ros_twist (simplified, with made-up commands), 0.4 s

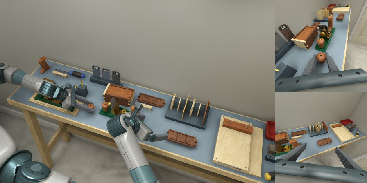R 565 -415 236, 73 -15 -67, -21 -98 0, 128. L 597 4 37, 54 -54 -64, -71 -71 0, 39. Base. Camera -80 -747 1200, 58 38 -72, 59 -81 4

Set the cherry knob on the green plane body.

right_twist: {linear: {x: 0.000, y: 0.000, z: 0.000}, angular: {x: 0.00, y: 0.00, z: 0.00}}
right_gripper: {position: 0.128}
left_twist: {linear: {x: -0.023, y: 0.069, z: 0.200}, angular: {x: 0.00, y: 0.00, z: -0.03}}
left_gripper: {position: 0.001}
cmd_vel: {linear: {x: 0.000, y: 0.000}, angular: {z: 0.000}}
